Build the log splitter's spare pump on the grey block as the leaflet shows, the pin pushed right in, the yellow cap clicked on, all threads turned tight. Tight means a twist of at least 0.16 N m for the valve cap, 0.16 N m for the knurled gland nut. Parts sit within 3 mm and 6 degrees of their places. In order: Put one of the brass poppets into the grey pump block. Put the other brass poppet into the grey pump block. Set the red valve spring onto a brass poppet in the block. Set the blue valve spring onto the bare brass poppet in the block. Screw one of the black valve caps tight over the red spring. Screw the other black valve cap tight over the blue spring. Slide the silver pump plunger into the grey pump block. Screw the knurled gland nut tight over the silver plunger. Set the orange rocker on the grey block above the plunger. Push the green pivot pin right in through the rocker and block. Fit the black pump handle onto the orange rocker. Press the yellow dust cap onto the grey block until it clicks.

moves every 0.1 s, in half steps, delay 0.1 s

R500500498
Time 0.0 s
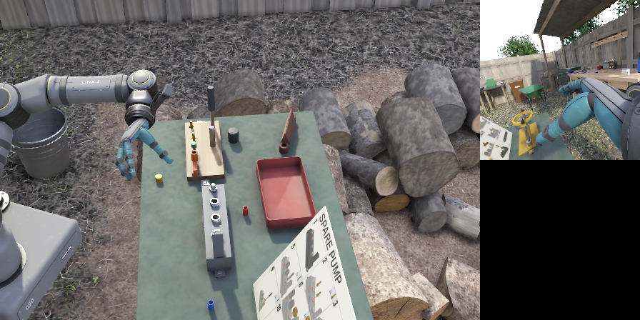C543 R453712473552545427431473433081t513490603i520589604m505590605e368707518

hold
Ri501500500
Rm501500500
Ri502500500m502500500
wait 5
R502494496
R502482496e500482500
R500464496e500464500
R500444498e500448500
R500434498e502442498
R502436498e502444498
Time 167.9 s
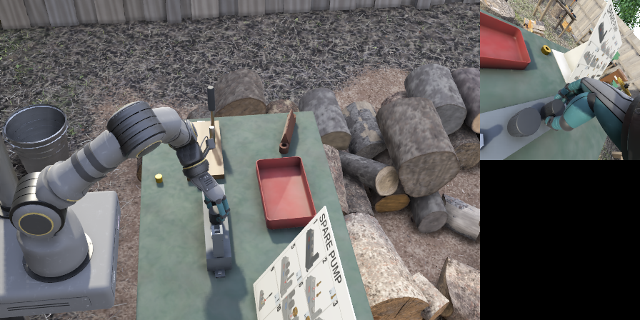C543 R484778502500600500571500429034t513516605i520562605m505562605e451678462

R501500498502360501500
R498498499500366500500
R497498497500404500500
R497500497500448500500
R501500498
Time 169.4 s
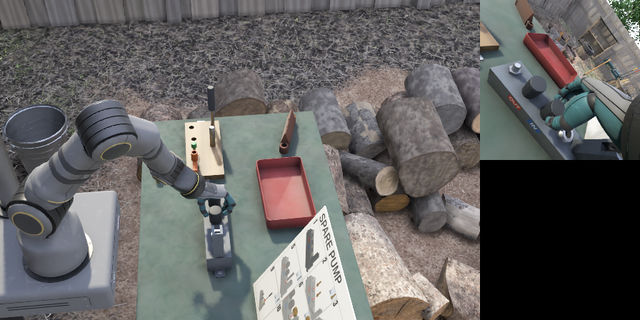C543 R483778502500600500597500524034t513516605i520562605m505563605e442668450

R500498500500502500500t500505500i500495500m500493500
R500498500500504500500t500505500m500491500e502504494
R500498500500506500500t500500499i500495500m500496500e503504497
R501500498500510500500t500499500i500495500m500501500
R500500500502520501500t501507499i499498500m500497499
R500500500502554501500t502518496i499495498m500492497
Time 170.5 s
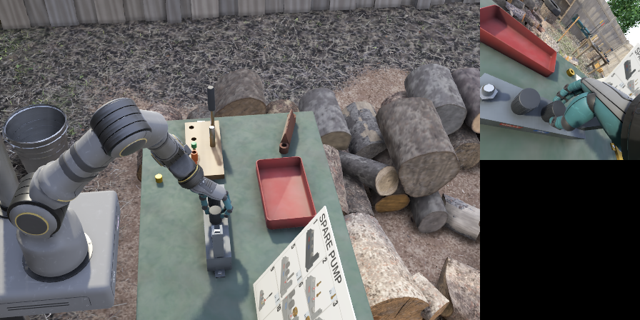C543 R484778502501600501592500460023t506521604i521555604m506558605e448674458

R495500496497640501500t516527490
R497498501499640502500t518526491i498489497m498484494
R500498504499640502500t520525491i497488496m498486494
R506498507500640500500t520522492i497486496
R510496507500640500500t512518494i497488497m499492497
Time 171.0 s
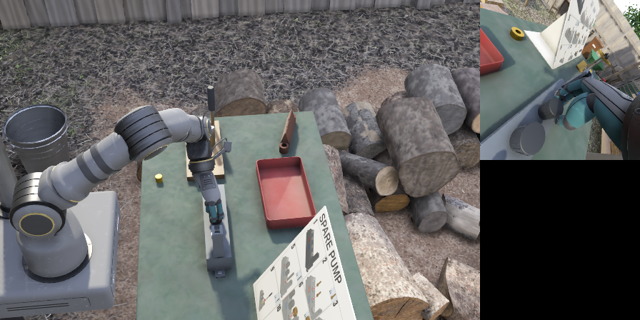C543 R482779501500600500516500401013t502529601i521557605m505553604e455685467

R515496506501642498500t511517494i497486496m500492497
R517496501501642498500t511511497i498486497m500495500
R517496501501634498500t512505500i498489498m500496500
R516496498500596500500t511499502i499491498m500498500
R517498496500554500500t511495503i499493498m500499500
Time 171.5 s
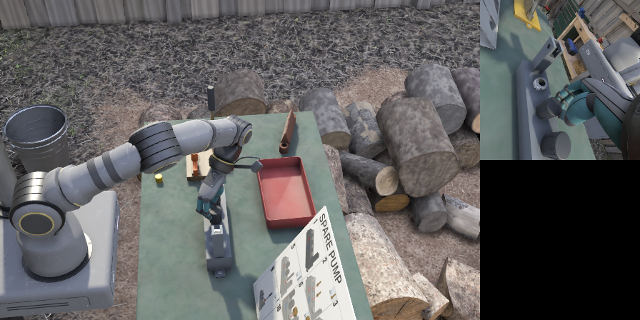C543 R481778502500600500426500432000t502540599i521555606m505548603e460694466

Rt510492504i499494498m500501500
Rt510489505i499496499m500502501
Rt510488505
Rt509487506i499496500
R503500499500500500500i499496499m501501500
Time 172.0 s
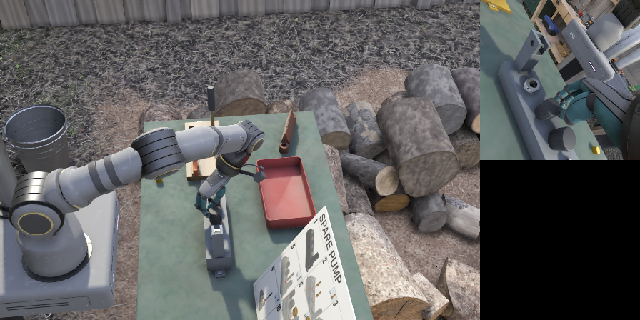C543 R482778503499600500413499452000t504541598i520555606m505549604e461696464

hold
Rt509488505
Rt507491504i500496500m500498501
Rm500498500
hold
R503500499500500500500t506493503i500496499
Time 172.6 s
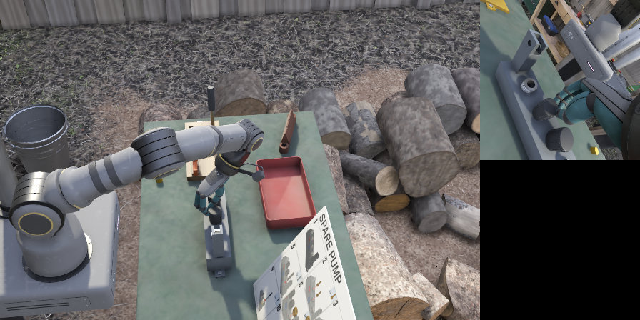C543 R481777503498600500412498452000t507538601i520552606m506549605e460695464

Rm500499500
Rt506493503
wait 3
R501500498500500500500
hold
Rt504495502m500499500
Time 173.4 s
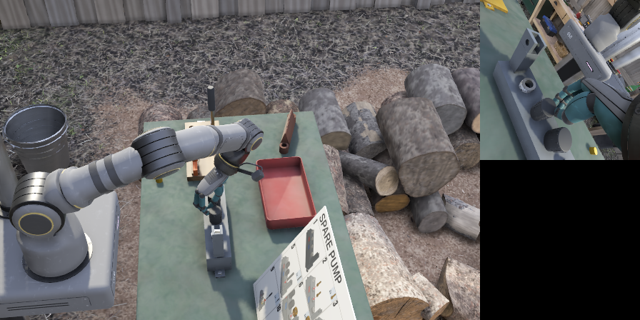C543 R480777503497600499412497452000t509536602i520551606m506548605e460695464

Rt503493502i499502500m500503500
Rm500504500
R509502495501498498500i500502500
R519506491502494494500t502490502i500504500m500505500
R530510486501482492500t502485502i501508500m500508500
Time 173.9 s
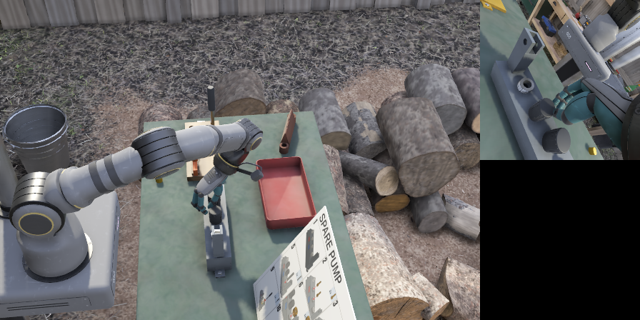C543 R479777503496600499412496452004t510535602i520551605m506551605e460695464

R528510486503444493500t503481502i500510500m500510500
R524508489502404494500t505478504
R519506491502374496500t506475504
R511502494501360498500t511484502
R503498497501358498500t504496501
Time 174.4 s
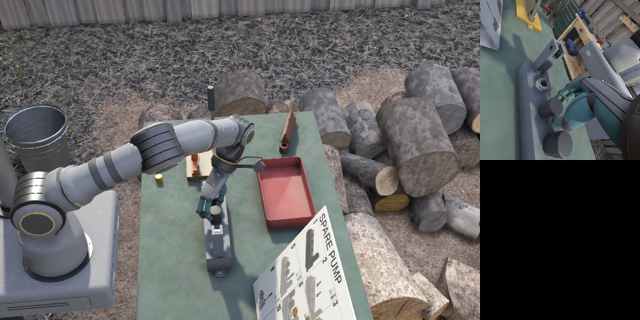C543 R483778502499600500441500419032t510517604i520562605m506562605e459694468

R501498498501356498500t501503500
R501498498501358498500
R501498498500358500500
R499498497500358500500t499502500
R499498497500360500500
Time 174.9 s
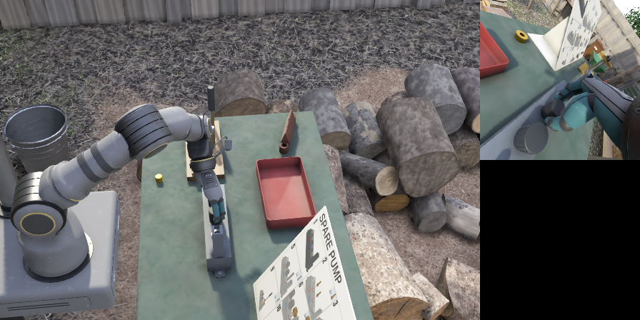C543 R484778502500600500539500408035t513515604i520562605m506562605e453682466

R499500497502360501500
R501500498502360501500e457446438
R501498498502358501500
R498498499500368500500
R496498498500408500500
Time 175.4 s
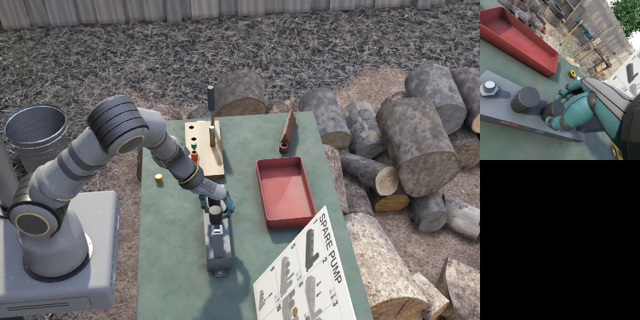C543 R484778502500600500599500484034t513516604i520562605m506562605e445670456

hold
hold
R503500499
hold
hold
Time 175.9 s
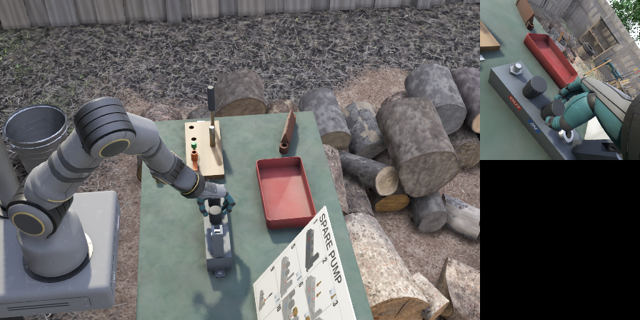C543 R483778502500600500597500525034t513516604i520562605m506562605e441667451

Rt500505500i500495500m500496500
hold
R501500498500502500500i500495500m500496500
R501500498500506500500t500499500m500501500
R501500498500508500500t501511498i500495499m499496499
R501500498500514500500t502522494i499491498m499491497
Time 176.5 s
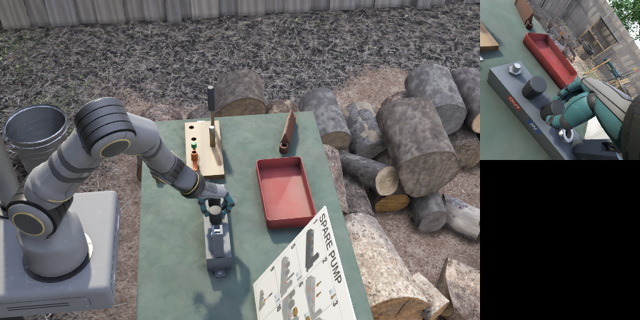C543 R483778502500600500597500524028t513518605i520558605m506559605e441668451

R503500499500540500500t502521494i499491497e512510514
R503498499500580500500t502520494i498490497m500490497
R503500499500614500500t503523493i498488497m500489497
R501500498500632500500t507526491i498488497m500489496
R499500497497638501500t510529489i498488496m499487495
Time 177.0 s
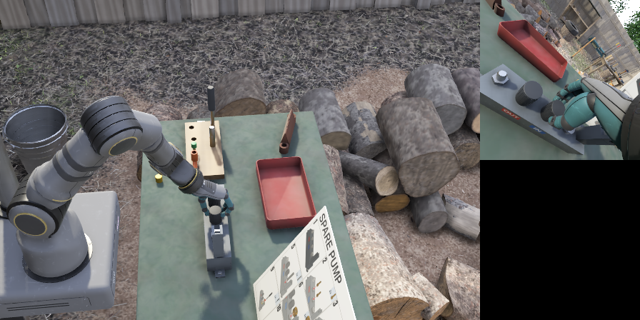C543 R484778502500600501599500487024t507520604i520555605m506558605e444670455

R496500494497642501500t512529489i498491496m498486494e545560552
R495498496497642501500t516528490i497491497
R493498495497642501500t520527490i497491497m499484494
R496498500499642502500t521526490i496488496m499486494
R500498504500642500500t522524491i496485495m500488495
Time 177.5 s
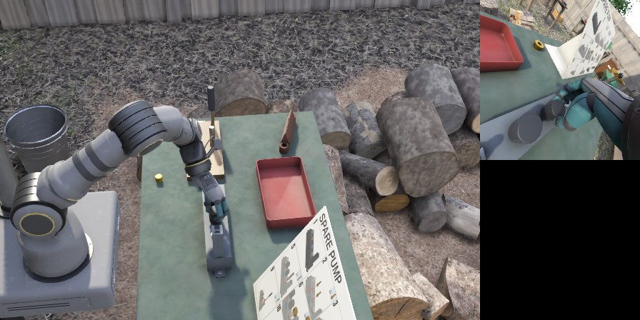C543 R483778501500600500543500410018t501525602i521556605m505556604e453682466

R506498507500642500500t522521492i496484494m500491496
R513496505500642500500t512515495i498487496m500495498
R518496503500640500500t511514495i499485496m500495499
R519496501501640498500t511510497i499486496m500497500
R518496499501614498500t511505500i499488498m500497501e521528461
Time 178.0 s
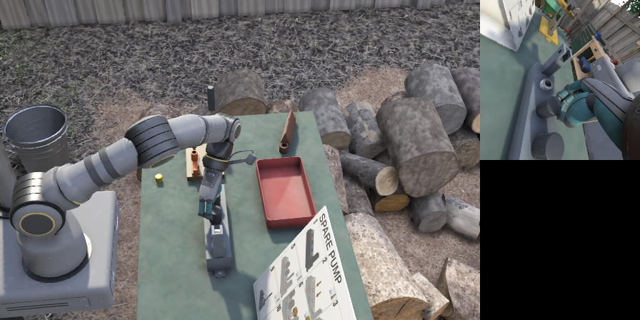C543 R481779502500600500447499415002t502537599i520556605m505548602e458693468

R516496498500572500500t511499502i498490498m500499500
Rt511494504i498493499m500500501
Rt511490505i498494498m500501500
Rt511489506i499494499m500502501
Rt511487506i499495499m500502501
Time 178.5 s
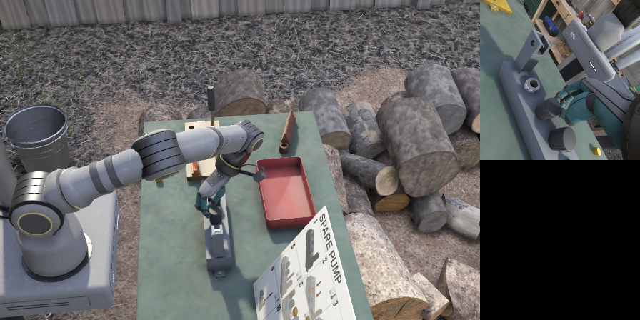C543 R482778503499600499413499451000t502542598i521555606m505549604e461696464

Rt509487506i499495499m500502501
R515504491t509484506i499498499m500504501
R515504489t510480506i499503499m500508501
R514502488501500498500t510484503i499505499m500510500
R511502489t508488501i500505499m500508500
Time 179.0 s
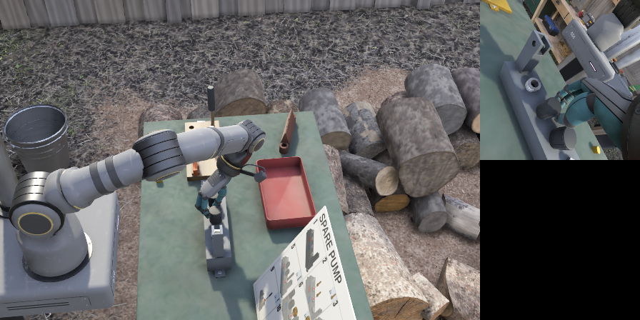C543 R483778502499600500413499451017t503527603i520558606m505555605e461696464

R508500492t509493500
R504500495501492498500t504497500m500502500
R503500497501460498500t501500500
R502500496500424500500i500499500
R501500498500398500500i500499500
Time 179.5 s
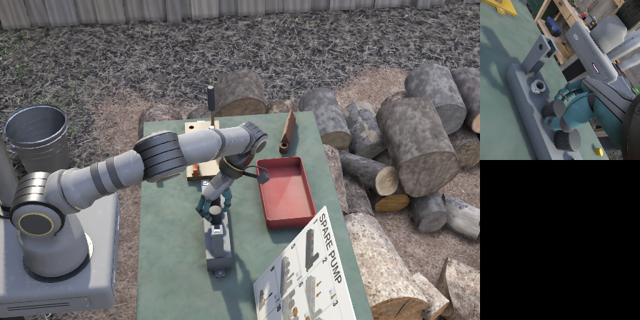C543 R484779501500600500415500447036t514515604i520563605m505563605e461696463

R500498500500396500500
R500498500500426500500
R500498500500460500500
hold
hold
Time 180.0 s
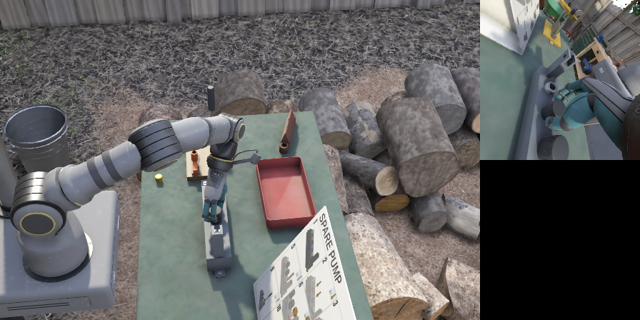C543 R484778501500600500460500408034t513516604i520562605m505563605e459693467

hold
R499500497500502500500t500503500i500497500m500497500
R499500497500504500500t500504500i500495500m500495500
Rt500504500i500495500m500495500
R501498498500506500500t500504500i500495500m500495500
R501498498500510500500t500503500i500499500m500498500
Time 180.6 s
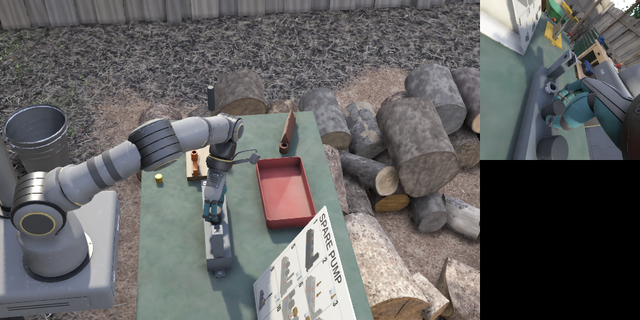C543 R484779501500600500460500408028t513518604i520558605m505559605e459693467

R501498498500518500500t501511498i499495499m500495498
R501500498500544500500t502518495i498492497m500491496
R501500498500570500500t501514496i499493498m500493497
R501498498500590500500t502516496i499492498m499490497
R500498500500592500500t504518495i499492498m499489496
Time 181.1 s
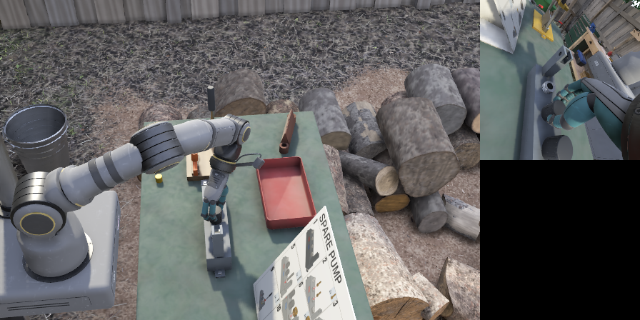C543 R484779501500600500441500419025t511520604i520556605m506559605e460694467

R499498502500570500500t508520495i498491498m499487496
Rt510521494m499486495
Rt513521494m499485495
hold
hold
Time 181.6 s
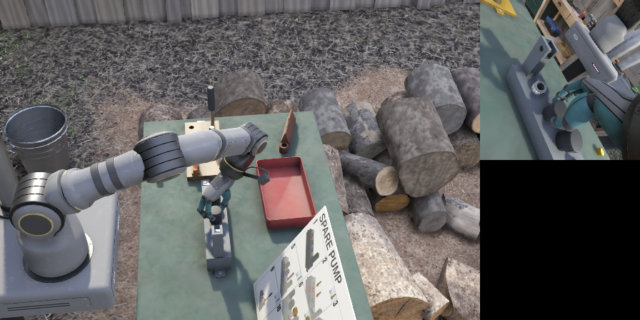C543 R484779500500600499413500451023t505522603i521554605m507560606e461697463

R498496504t511516496i498494498m498488496
R498492504t504505499i499498499m499496499
R498474504t500499500i500501500m500501500
R498454506500498500500t500499500i500501500
R497436512493488495500t500498500i500501500m501502500
R498430521487472490500t500498500i499500500m500502500
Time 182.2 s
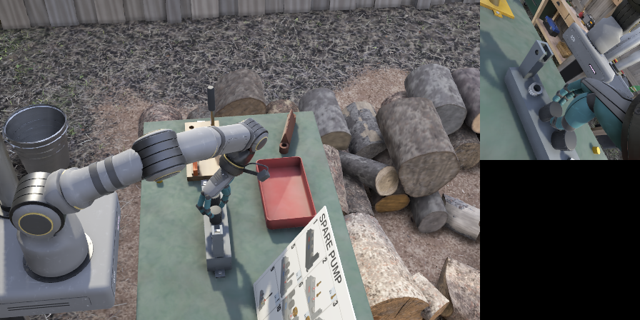C543 R484774501500600499413500451027t505520604i522557605m506562606e461695463

R496440531478456484500t502494500i499507500m500505499
R494452541474446478500t505495501m499502499
R493466547473440476500t506496501
R492474549477438473500m499499500
R492480549479438472500t503500500
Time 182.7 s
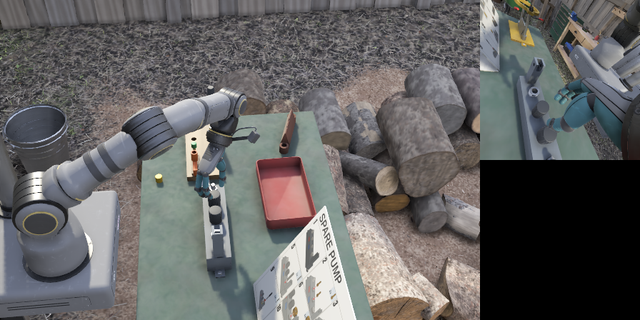C543 R484764508516598486434500425037t510515604i521563605m506565605e456689472

R492484551483436469500t502500500
R492488551485436470500
R491492553489434469500
R492494551493434471500
R493496552496434474500
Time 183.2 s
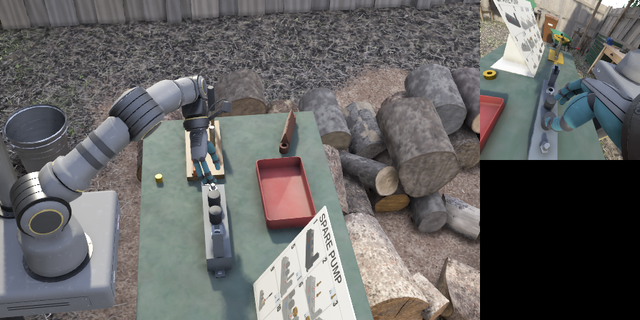C543 R483761519542590489474500403037t512515604i521564605m505564605e449686483

R493496552499432476500
R495498552500432478500
R495498552503430482500
R497500553504430486500
R497500553504428491500
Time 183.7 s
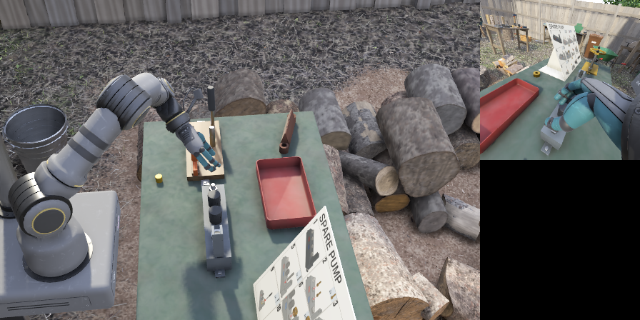C543 R482760531556582513523500403037t513514604i521564605m505564605e443681486

R499502554502428494500
R498502556500428500500
R500504556498428504500
R500504556495428507500
R503504555492428509500e509492473
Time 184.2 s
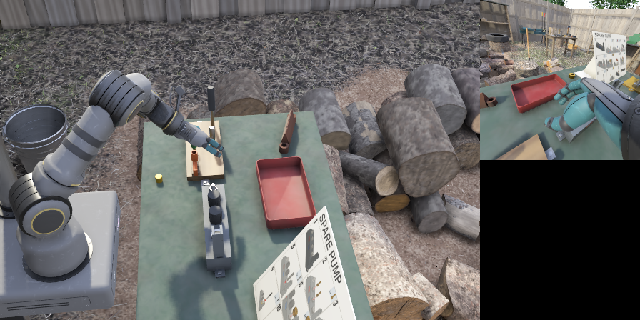C543 R481761545543581540568499427037t513514604i521564605m505564605e440676483

R503504555489430511500
R504504556485430511500
R504504558481432509500
R502504557477432508500
R502506557474434506500
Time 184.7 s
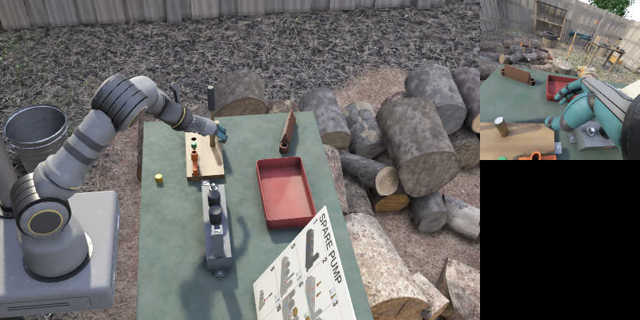C543 R481762557515588545595500469037t513514604i521564605m505564605e442675479

R502508557472434505500
R502508557469434502500
R500510556468434498500
R498510556466436494500
R496512555465436490500
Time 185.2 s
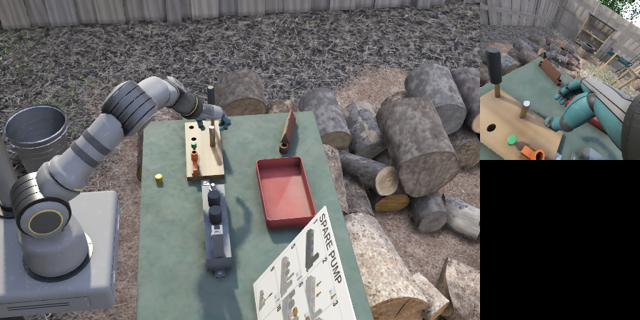C543 R480765569496596527599500516037t513514604i521564605m505564605e446681481

R496516557466438488500
R496520557469442487500
R497530549475454487500
R497536538482468490500
R499528523492482494500
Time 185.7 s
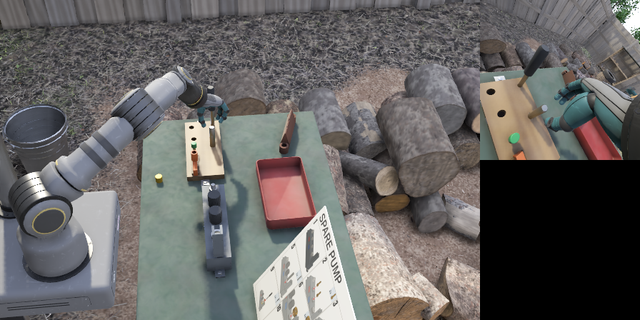C543 R479769579498600503585500553037t513514604i521564605m505564605e448691489

hold
hold
hold
R499500497
hold
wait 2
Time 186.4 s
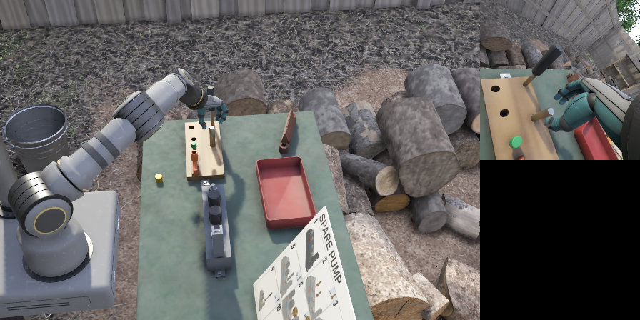C543 R479772581500600500582500557037t513514604i521564605m505564605e447695492

hold
R501514498t500505500i499495500m500495500
R501530498
R501546498t500505500i500495500m500495500
R499550497t500504500i500495500m500495500
R499548497t500504500i500495500m500495500
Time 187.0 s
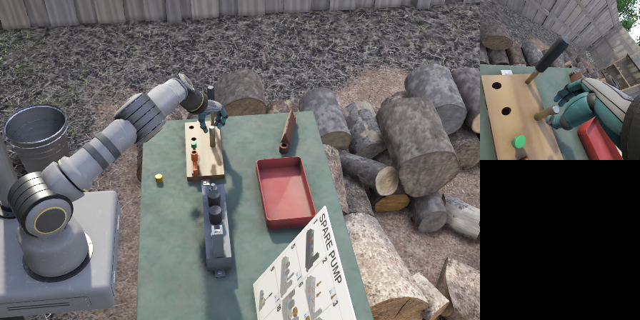C543 R479777582500600500582500557027t513519604i520558605m505559605e448697493

R499542497t500504500i500495500m500495500
R501528498t500504500i500495500m500495500
Rt500504500i500495500m500495500
Rt500504500i500495500m500495500
Rt500505500i500495500m500495500
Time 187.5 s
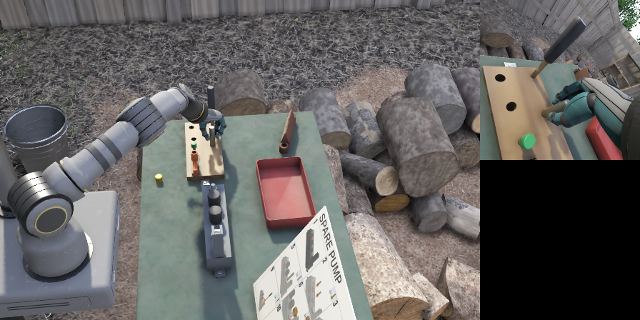C543 R479784582500600500582500557014t513525605i520551605m505551605e448701495

Rt500503500i500494500m500494500
Rt500503499i500499499m500498499
Rt501508498i499498499m500497498
Rt501512496i499497498m500497497
Rt501511497
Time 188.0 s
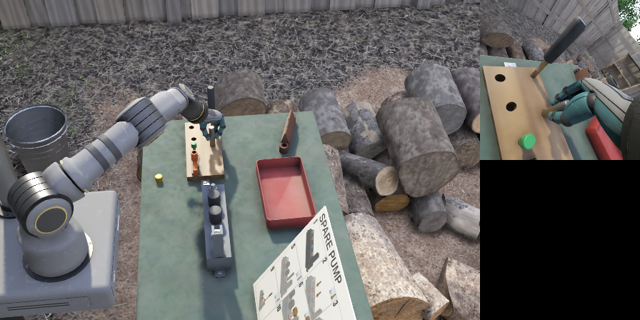C543 R479784582500600500582500557010t513526605i520548606m506549606e448701495

Rt501511497i499494498m499494498
Rt501510497
hold
R501494498
R501482498
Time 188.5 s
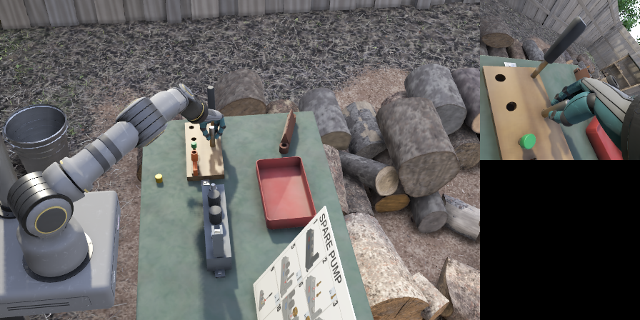C543 R479784582500600500582500557009t513527604i520548605m505549606e448701495

R501472498
R501462498
R499452493500498500500
R497438481500496500500
R496424459500494500500
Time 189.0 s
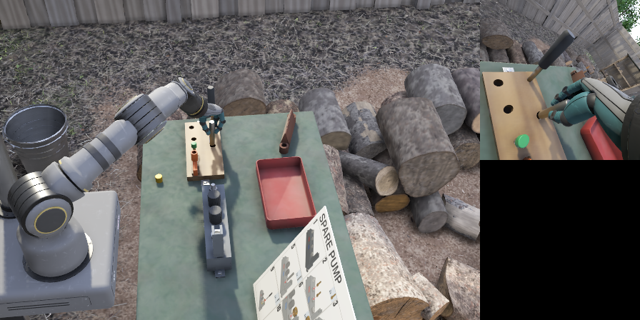C543 R479778581500600500582500558009t513527604i520548605m505549606e448698494

R492412436500490500500
R490408415500486500500
R487410401500484500500
R484424389500484500500
R484440378500484500500
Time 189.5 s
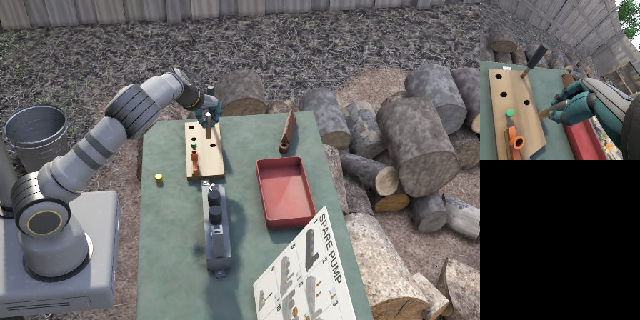C543 R477761567500600501577499564009t513527604i520548605m505549606e448682480

R482462373500484500500
R483484371499484502500
R483504380499486502500
R486516399499488502500
R491518429
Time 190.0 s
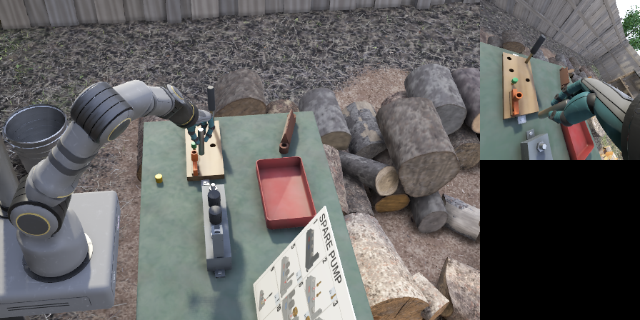C543 R474755542500600501569499572009t513527604i520548605m505549606e439666459

R495514461
hold
R500502494
hold
hold
Rt500510497m500494497 B500499500
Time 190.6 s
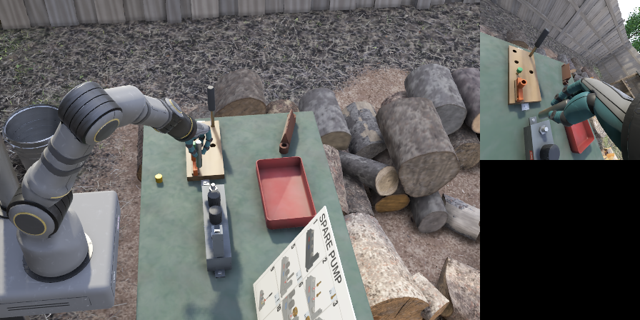C543 R473758535500600500567500574009t513527604i520548605m505549606e435663455

B502492500
B505479500
B509463500
B512451500
B514445499
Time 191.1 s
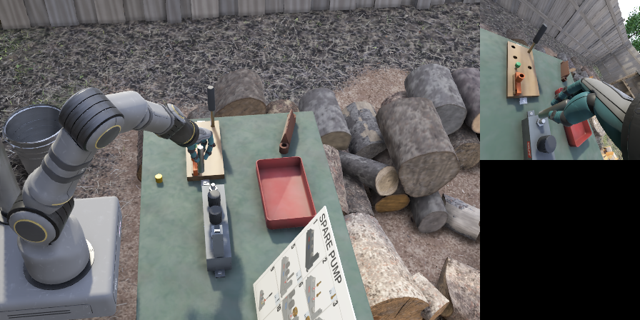C543 R475758528500600500567500574009t513527604i520548605m505548606e437663447

B514444499
B513448500
B511456500
B508468500
B504484500
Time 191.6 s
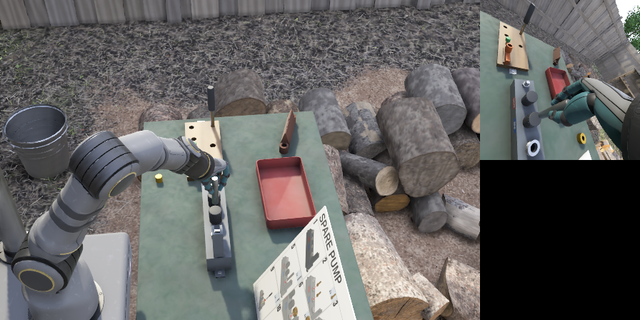C543 R485758500500600501567500574009t513527604i520548605m505548606e447663421

hold
hold
hold
hold
R500506480500498500500
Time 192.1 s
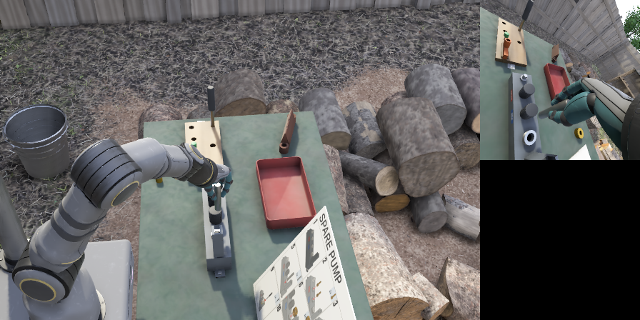C543 R486758497500600500567500574009t513527604i520548605m505548606e448663417

R500518465500496500500
R497534451500494500500
R497544446500494500500
R496548459
R496542474
